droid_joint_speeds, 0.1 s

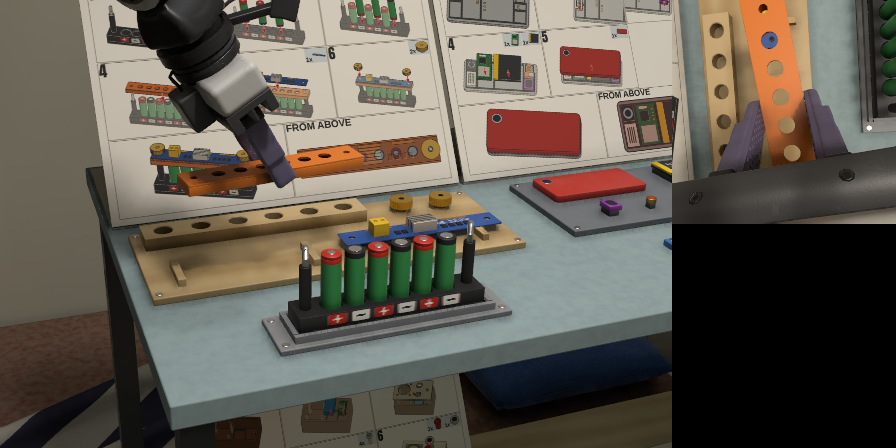R joints -77 106 85 131 99 65 -56, 698 53 117, 48 -4 -87, -7 -100 0, 34. Torso joints 615. Base. Camera 297 -695 438, 49 77 -41, 85 -53 1

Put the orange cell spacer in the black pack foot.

[0.62, 0.01, 0.13, -0.34, -0.01, 0.02, -0.06, 1.00, -0.004, 0.000, 0.000, 0.00]
